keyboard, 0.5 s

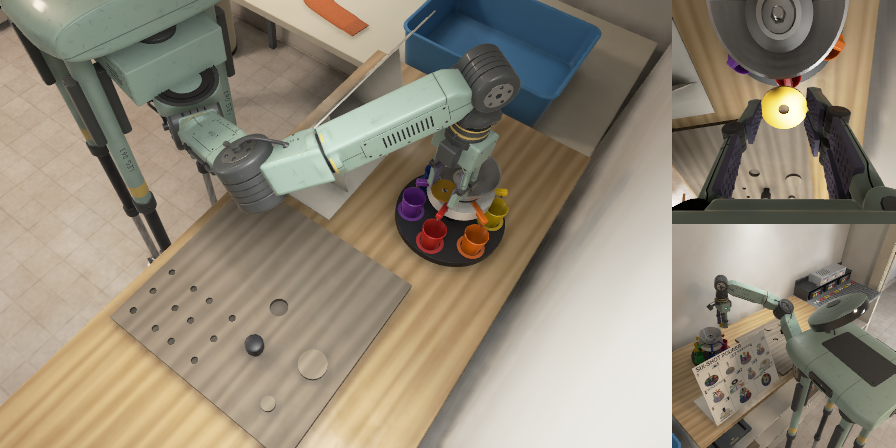R 224 733 539, -1 100 -1, 69 0 -72, 44. Base. Camera 1826, 3 85 53, 100 -4 0

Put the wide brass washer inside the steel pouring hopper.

> d51 f17 w57 q8 x11
